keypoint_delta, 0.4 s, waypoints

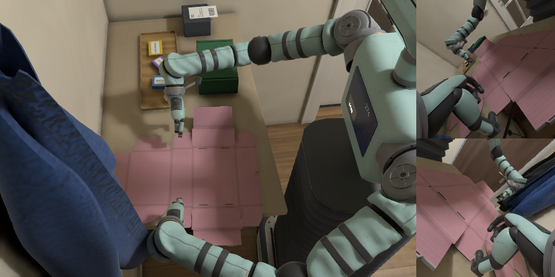R -95 977 755, 1 99 -14, 3 -14 -99, 29, tips 13 11 90, 13 68 91, 5 36 62. L -86 977 437, 0 99 14, 3 14 -99, 29, tips 13 -10 91, 13 -68 91, 5 -37 62. Base. Camera 1881, -1 80 59, 100 1 0

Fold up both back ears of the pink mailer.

R500505502500500495499501504t501503500i500498500m500501500 L499506499500500510500499501t500497500i500502500m500501500 B500500500
